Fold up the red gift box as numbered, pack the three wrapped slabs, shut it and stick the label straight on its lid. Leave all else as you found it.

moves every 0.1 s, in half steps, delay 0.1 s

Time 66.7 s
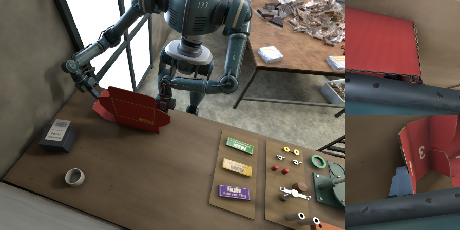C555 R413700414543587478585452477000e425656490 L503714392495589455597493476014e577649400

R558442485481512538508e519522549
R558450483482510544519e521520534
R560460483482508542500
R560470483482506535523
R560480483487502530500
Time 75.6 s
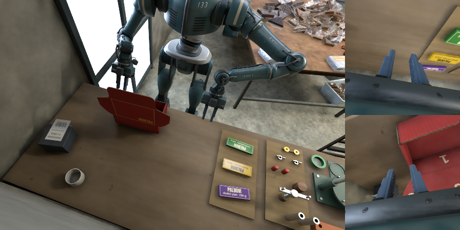C555 R444685419482587454593500464030e439668511 L556685375483586453594499465030e639620407

B495514460
B494518448
B493520440
B492522433
B491524429
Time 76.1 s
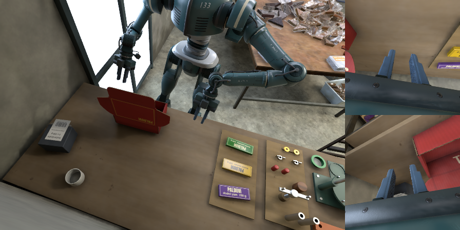C555 R441685437474587458585500447030e452668526 L544685373475586457585499448030e632620391

B492524428
B492524430
B492522435
B493519443
B495516451
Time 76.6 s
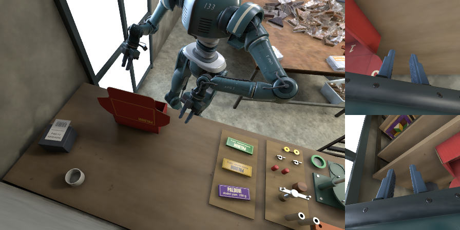C555 R444684463464587466568500427030e478668547 L525685374464586465569499427030e615620369

B496512463
B497508476
B499503490
hold
hold
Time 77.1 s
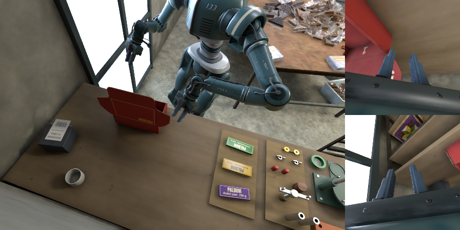C555 R446684472460587470560500420030e491668554 L518685376461586469561499421030e605620359

hold
hold
hold
hold
L559506495503524487540
L619512490504546474540
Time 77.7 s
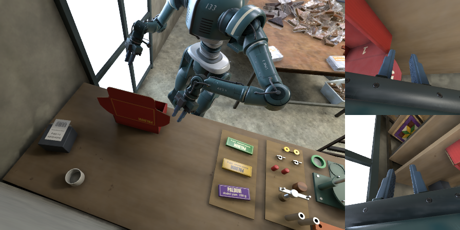C555 R446685472460587470561500420030e491668553 L518685376461586469561499421030e605620360

L641512487505552472540
L638512484505552472534
L635512478506548474500
L635510472506546474500
L635510464504544474500
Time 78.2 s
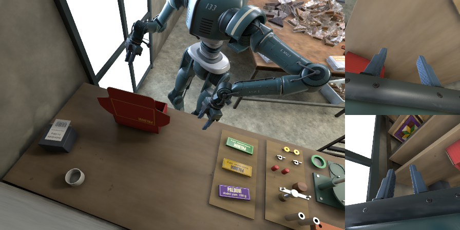C555 R446685472461587470561500420030e491668553 L554689372473596488518493402065e636602371

L632510460504544476500e551450553
L631508454505542478500e539460548
L630508451503538479500e529466540
L629508447503536481500
L617506448504532483500
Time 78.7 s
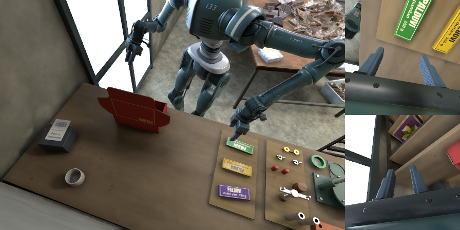C555 R446685472461587470561500420030e491668553 L591691359491600498478496403072e649589385

L572504467501520489500
L524502490
L502500500500502498500
hold
L496506501500502500495
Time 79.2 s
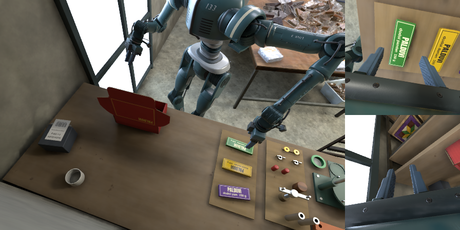C555 R446685472460587470561500420030e491668553 L607692352499600500463500407072e650586388

L489538505500500500500
L484572510
L486574510
L491562506
L495550503
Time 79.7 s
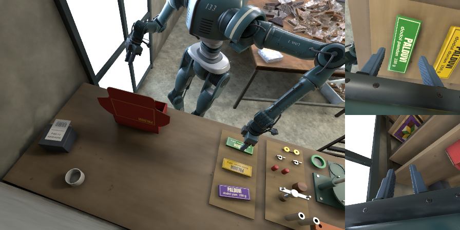C555 R446685472460587470561500420030e491668553 L604704354499600501463500407067e645592381

L498542500
L500524498
L500508500
hold
L500500500500500500481
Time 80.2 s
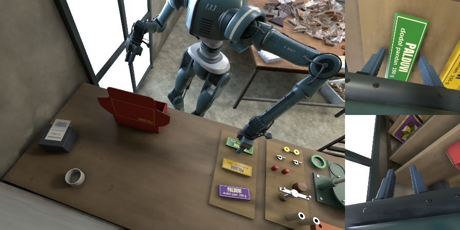C555 R446685472460587470561500420030e491668553 L604713354499600501463500407067e641597376

L500500500
hold
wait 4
L500498500
hold
hold
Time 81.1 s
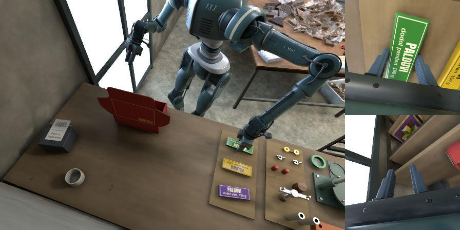C555 R446685472460587470561500420030e491668553 L604713354499600501463500407052e641597376

L494440501
L485386506e547450556
L454386522500498500500
L417420540500496500500
L392456548500496500500
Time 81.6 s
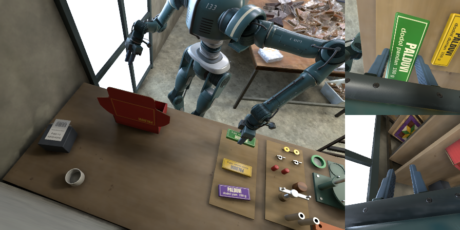C555 R446684472460587470561500420030e491668553 L596693357499600500464500407052e648590384

L379484553500496500500
L376496556500496500500
L376498556500496500500
L376498556500496502500
L374498557500496502500
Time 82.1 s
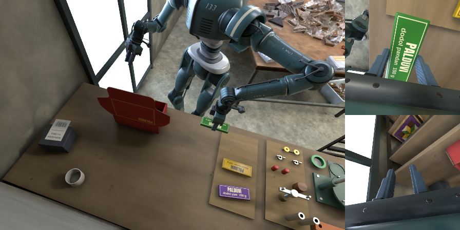C555 R446685472460587470561500420030e491668553 L563689373500600500468500405052e635602371

L376498556500496500500e380568450
L374498555500496500500e368564461
L373498551499496502500e364558477
L372500549e361546490
L368498540500498502500
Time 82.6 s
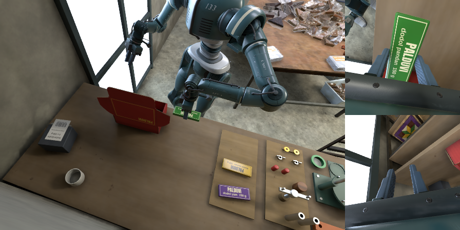C555 R446685472460587470561500420030e491668553 L529689388500600500472500404052e601621359

L368496533
L367496528500498502500
L368498523
L369510521
L381518518499500502500
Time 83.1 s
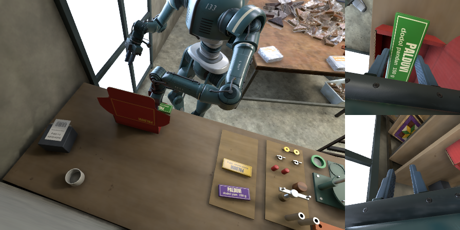C555 R446685472460587470560500420030e491668553 L492689397500600501473501404052e564628364

L428514510
L476504502
L500500498
L503500497500500500500
L501506498
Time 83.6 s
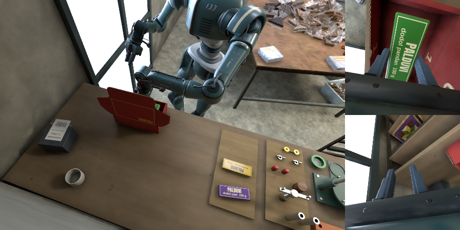C555 R446684472460587470561500420030e491668553 L479691399499600500473500404052e550630372

L497538495500498500500
L496572491500496500500e495522514
L498588492
L497584497
L500560500
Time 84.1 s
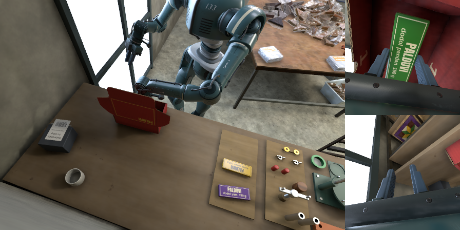C555 R446685472461587470561500420030e491668553 L479707397500600500476500403052e549634375

L502534500500500500515
L502514500
L500504500
hold
hold
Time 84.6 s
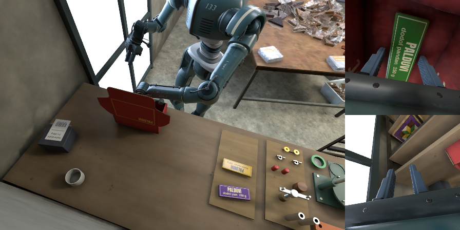C555 R446685472460587470561500420030e491668553 L479714397500600500476500403067e549638378

hold
L500442500
L506388500500498500505
L540386496
L579418492e567462446
L609452489e593472445
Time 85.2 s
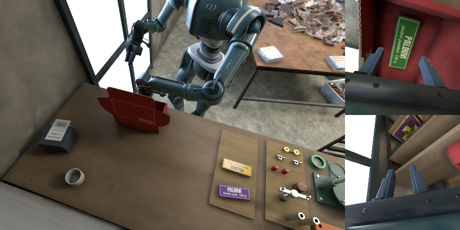C555 R446685472461587470561500420030e491668553 L482697397499600500476500403072e553632371

L628482486500502498500e612482453
L637494478
L634494466
L630496452
L623496440502502500500
